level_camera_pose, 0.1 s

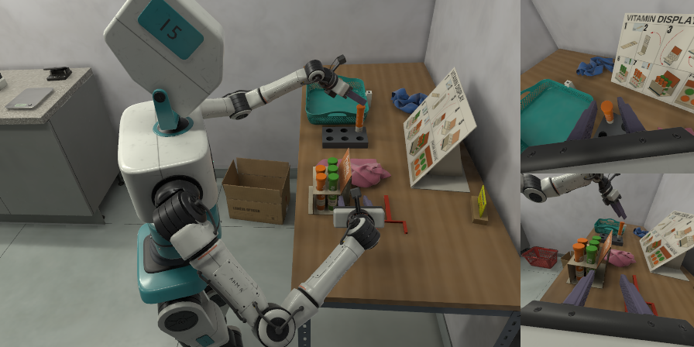R 214 843 892, 9 42 90, 100 -2 -9, 60. L 320 783 1399, 69 65 33, 43 -1 -90, 48. Base. Camera 966, -5 63 78, 100 8 0
R553711473509542590600498491060 L580696600569565533543499410048 B500500500

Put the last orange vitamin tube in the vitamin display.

L580696600569564533544500410048
